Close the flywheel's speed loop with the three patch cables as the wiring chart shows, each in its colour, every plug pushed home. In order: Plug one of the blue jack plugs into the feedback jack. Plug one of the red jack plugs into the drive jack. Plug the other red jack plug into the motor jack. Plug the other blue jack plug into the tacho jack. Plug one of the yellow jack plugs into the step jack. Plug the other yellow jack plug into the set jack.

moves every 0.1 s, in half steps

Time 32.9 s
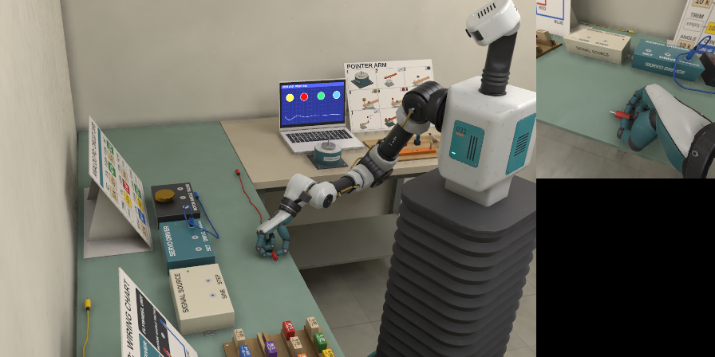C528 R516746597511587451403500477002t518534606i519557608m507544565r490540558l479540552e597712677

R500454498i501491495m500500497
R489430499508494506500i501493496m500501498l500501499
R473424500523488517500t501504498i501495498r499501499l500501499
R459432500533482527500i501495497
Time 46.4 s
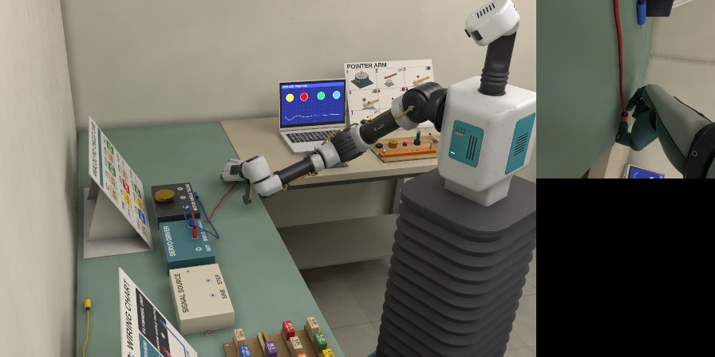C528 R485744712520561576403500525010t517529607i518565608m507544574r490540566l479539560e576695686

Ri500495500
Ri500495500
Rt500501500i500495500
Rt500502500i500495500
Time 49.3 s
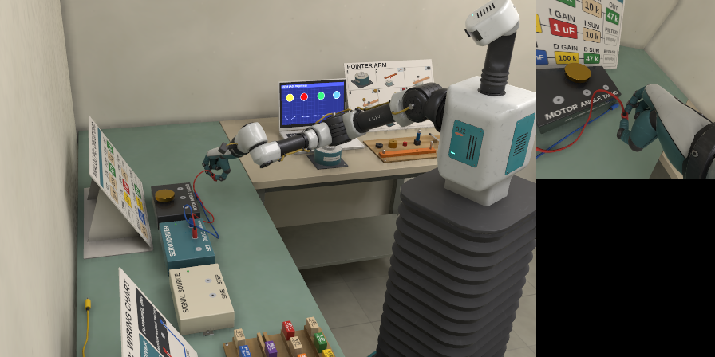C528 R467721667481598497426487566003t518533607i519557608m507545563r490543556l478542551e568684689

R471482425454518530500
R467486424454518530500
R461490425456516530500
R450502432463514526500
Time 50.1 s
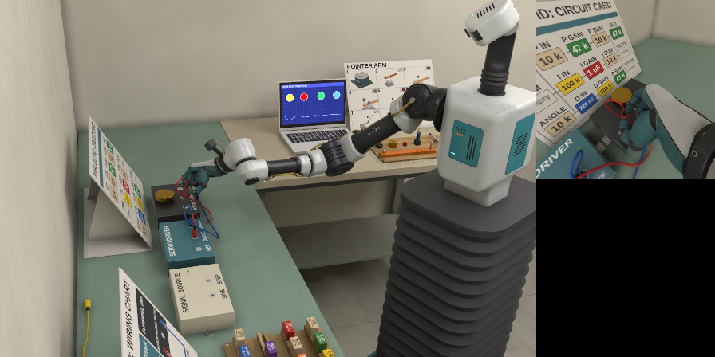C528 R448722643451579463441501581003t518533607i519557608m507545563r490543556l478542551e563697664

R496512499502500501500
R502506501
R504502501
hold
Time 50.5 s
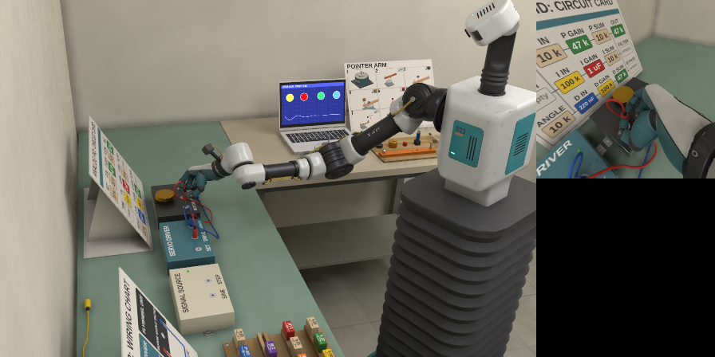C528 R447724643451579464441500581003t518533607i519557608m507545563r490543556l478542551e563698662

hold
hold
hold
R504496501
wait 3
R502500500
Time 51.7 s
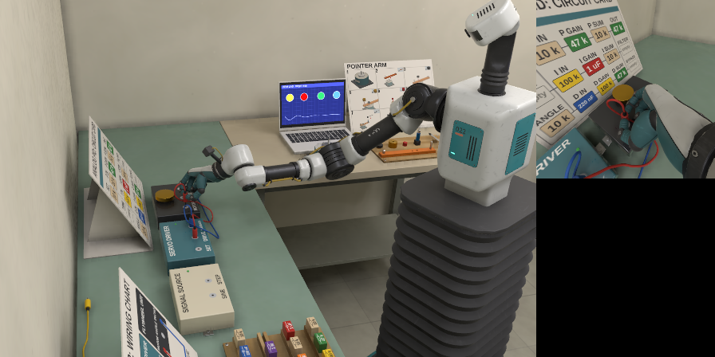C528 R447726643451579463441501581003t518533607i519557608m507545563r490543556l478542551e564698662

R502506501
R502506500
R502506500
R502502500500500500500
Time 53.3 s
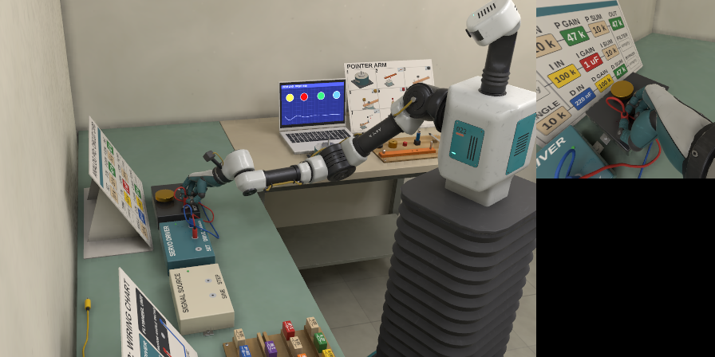C528 R447730643451579463441500581003t519533607i518557608m507545563r490543556l478542551e564699661

R505520497
R505522497
R505526497
R503526497
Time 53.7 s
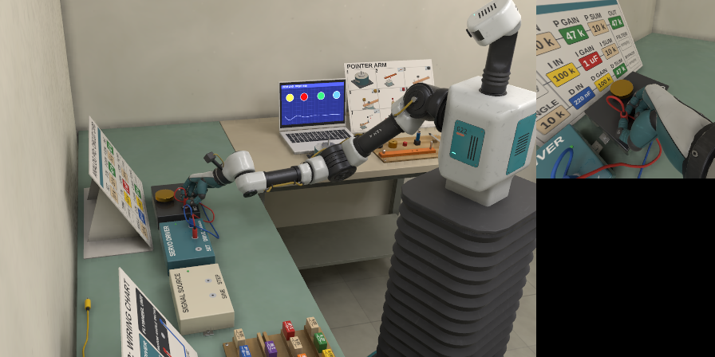C528 R447731644450579463441500580003t520533607i519557607m507545563r490543556l478542551e565700661

R503520495
hold
hold
R503508497
R503500497
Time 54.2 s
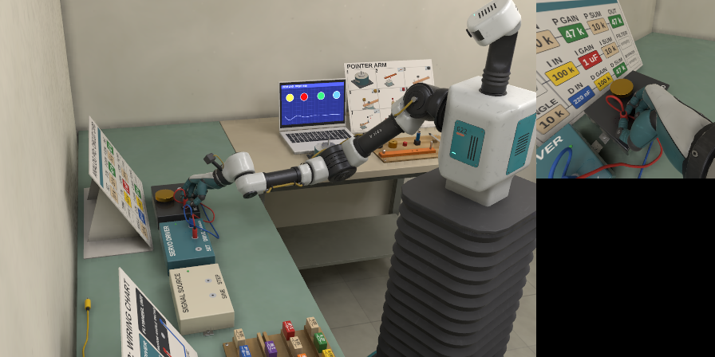C528 R447731644450579463441500581003t520533607i519557607m507545563r490543556l478542551e565700661

R503494497
R503492497
R503490497
hold
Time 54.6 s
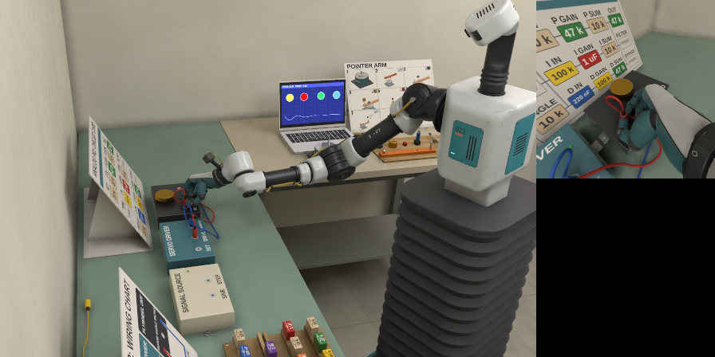C528 R447731644451579463441501581003t520534607i518557608m507545563r490543556l478542551e565700661

hold
hold
R502494500t501519488i504482488m500500501r499500501l500500501
R502496500t500510494i502492494m500499505r500498503l501499503
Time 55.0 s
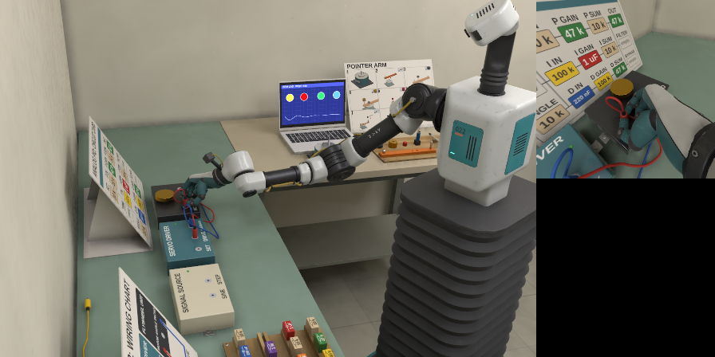C528 R447731643451579463441501581002t519534607i518557608m507545563r490543556l478542551e565699661

R502498501t499498498i500505498m499501507r500499505l501498507
Rt499493500i499509499m499499509r500499505l500499505
R502498501t499492502i498510500m500498505r500499503l500499502
Rt499494501i499506501m500499504r500500502l500500502
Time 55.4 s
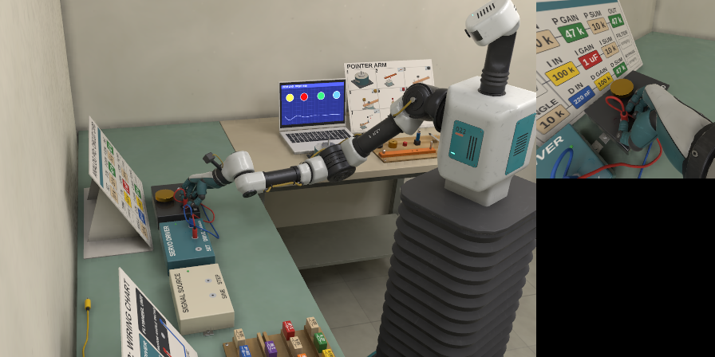C528 R447731643451579463441501581011t518528607i518566607m506543572r490541562l478540557e565699661

Rt500499500r500500502
Rr500500502
Ri500499500r500500502l501500501
R509482504t498489502i498511501r500500502
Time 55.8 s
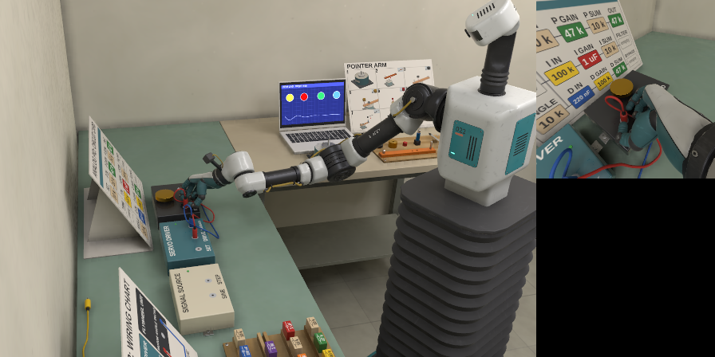C528 R447731644451579463441501581014t517526607i517568608m506544574r490541564l479540559e565699661

R520454514t498484510i498520515
R530434521510492498500t498478516i498524518r500499501
R537436524525480492500t501481513i500515511
R536452522538470488500t502488506i500508502
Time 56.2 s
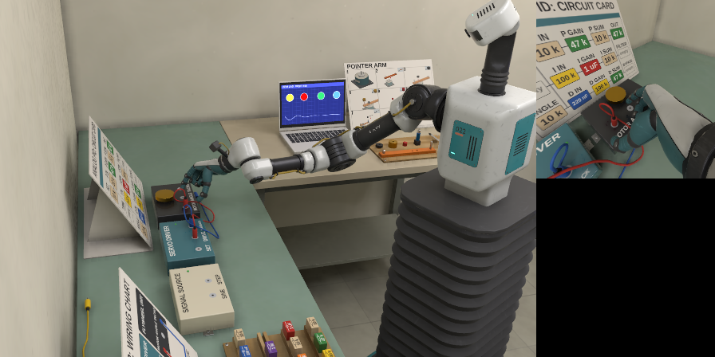C528 R453721648456584468434495575053t516501623i515594625m506544574r490540566l479540559e566696671

R532466519544466487500t500495501i500503500
R527476516544466487500t500497500
R526482514544466485500t498498500
R524484513544466485500
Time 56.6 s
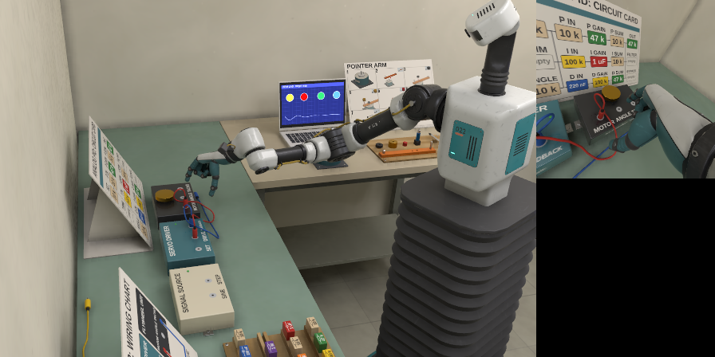C528 R459717652470594487418482554058t516497624i515597625m506544574r490540566l479540559e566692679

R524486513544466487500
R523488511544466487500
R525488510544466487500
R525490510544466487500
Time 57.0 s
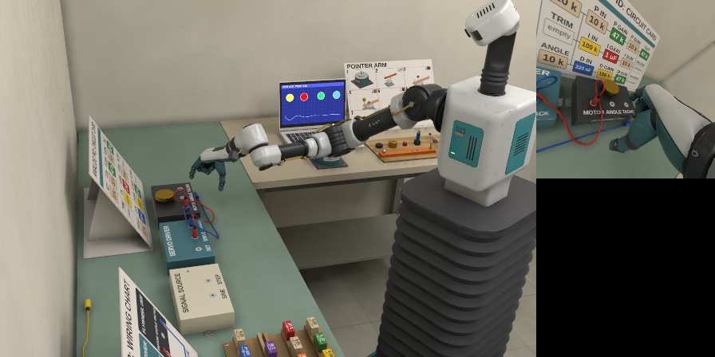C528 R463716655479597510406477527058t515497624i515597625m506544574r490540566l479540559e567689682

R525492510544466487500
R525492510544466487500
R525492510544466487500
R525492510542466487500
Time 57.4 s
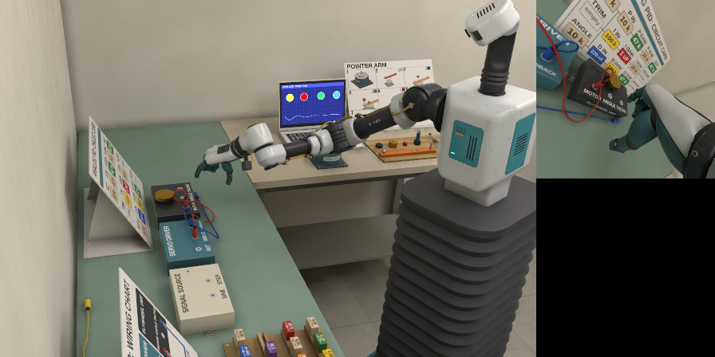C528 R468715658482592535402482498058t515497624i515597625m506544574r490540566l479540559e568688685

R526494512544466485500
R525494510540468488500
R523494509536472489500
R518496506529478491500
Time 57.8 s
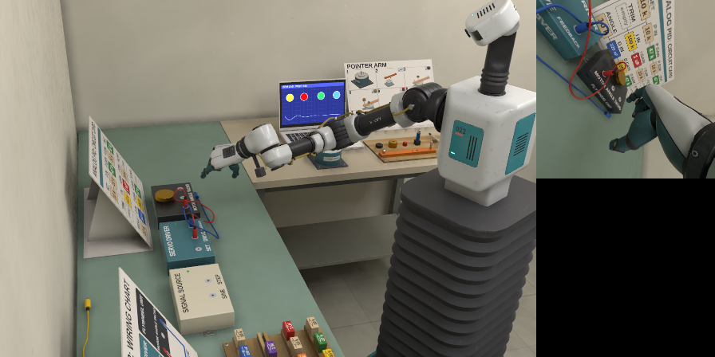C528 R473714661480582554404494474058t515497624i515597625m506544574r490540566l479540559e569686689

R514496505521484493500
R509496502514490497500
R507496502510494498500
hold
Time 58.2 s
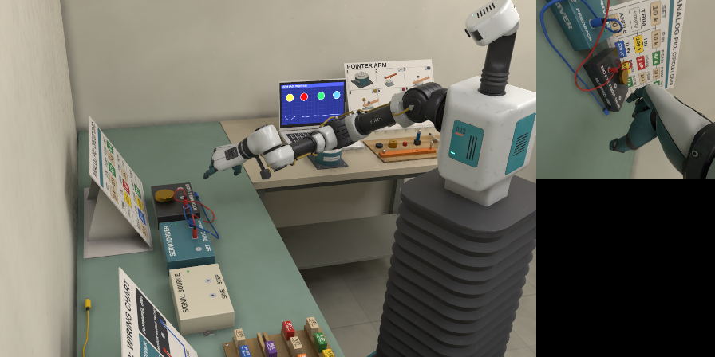C528 R474713662479577560406500467058t515497624i515597625m506544574r490540566l479540559e570686690

R504496499502498500500
hold
hold
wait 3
R500498498
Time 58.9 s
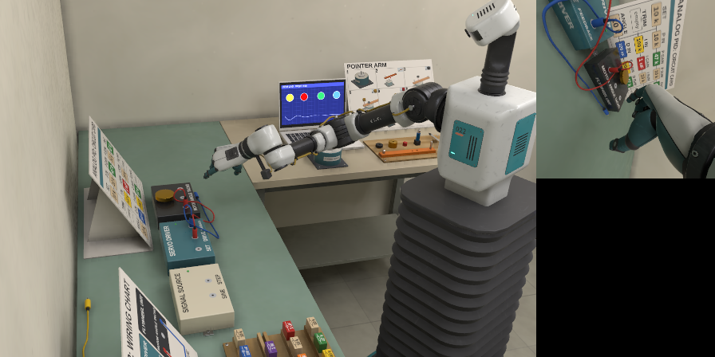C528 R474713662478577560406500467058t515497624i515597625m506544574r490540566l479540559e570685690

hold
hold
hold
hold
B500493500
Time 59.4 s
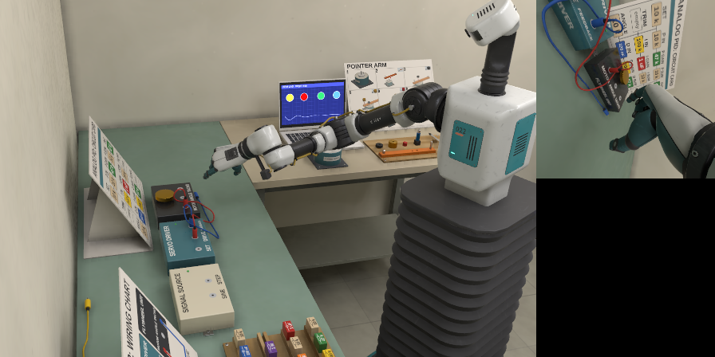C528 R474713662478577560406500467058t515497624i515597625m506544574r490540566l479540559e570686690

B500483499
R499500502 B500472497
B500467496
B500467497
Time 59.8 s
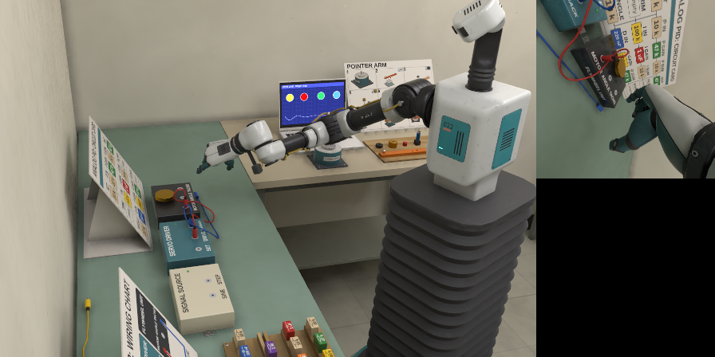C528 R466714673479577560405500467058t515497624i515597625m506544574r490540566l479540559e564686698

B499473498
B499484499
hold
hold
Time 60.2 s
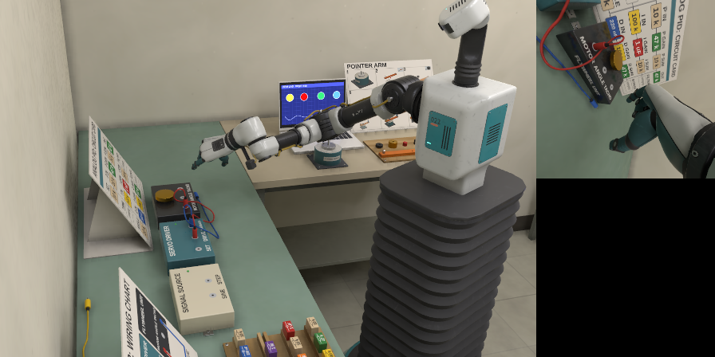C528 R463713678479577560405500468058t515497624i515597625m506544574r490540566l479540559e560686704

hold
hold
hold
hold
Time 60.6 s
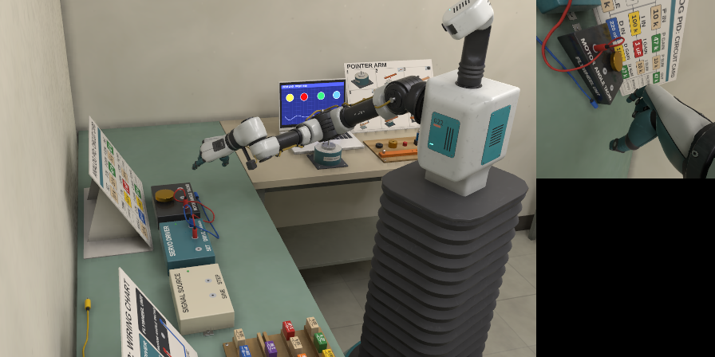C528 R463714678479577561405500468058t515497624i515597625m506544574r490540566l479540559e560686704

hold
hold
hold
hold
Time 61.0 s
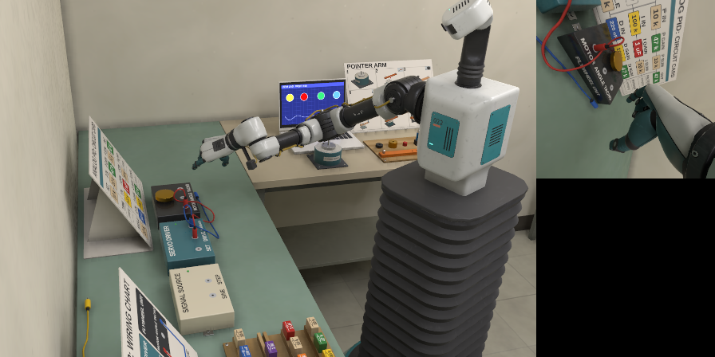C528 R463713678479577561405500468058t515497624i515597625m506544574r490540566l479540559e560686704

hold
R502518499
R501536498500502500500
R501552498
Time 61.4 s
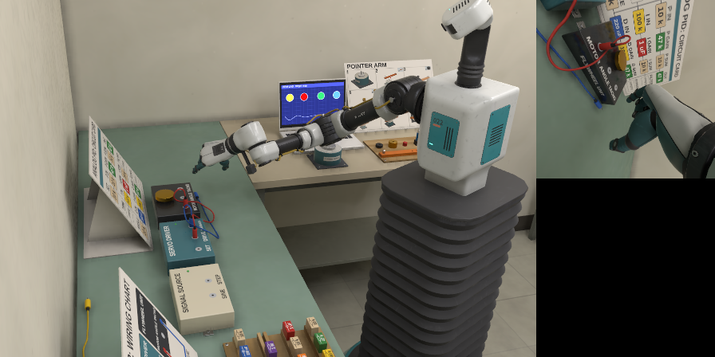C528 R463718678480577561405500468058t515497624i515597625m506544574r490540566l479540559e561689702

R501552498500502500500
R502546499
R502532499
R501518498
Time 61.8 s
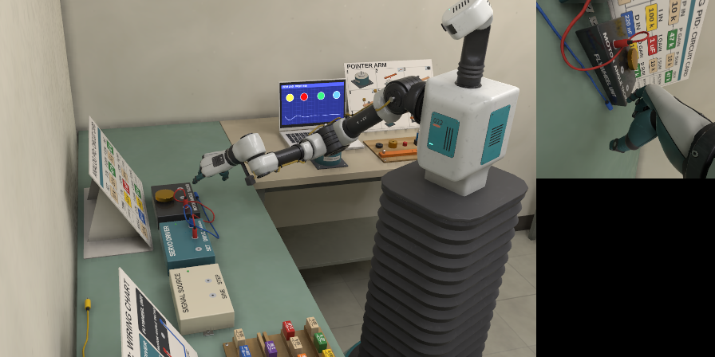C528 R463727678480577561405500469058t515497624i515597625m506544574r490540566l479540559e564695698

R501508498
R502502499
R502500499
hold
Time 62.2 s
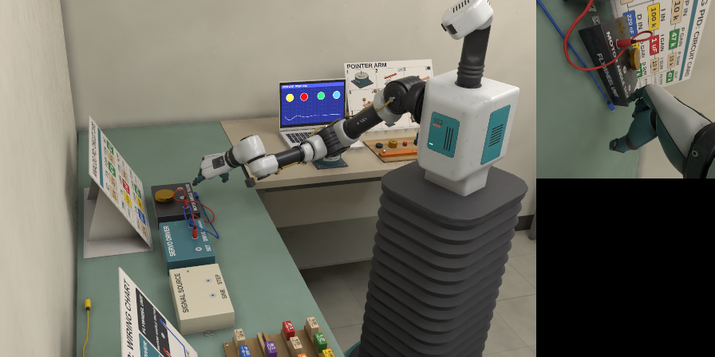C528 R463728678480577561405500469058t515497624i515597625m506544574r490540566l479540559e564696697

hold
hold
R501500502500492500500
R500506506500484500500
R501512512502476499500
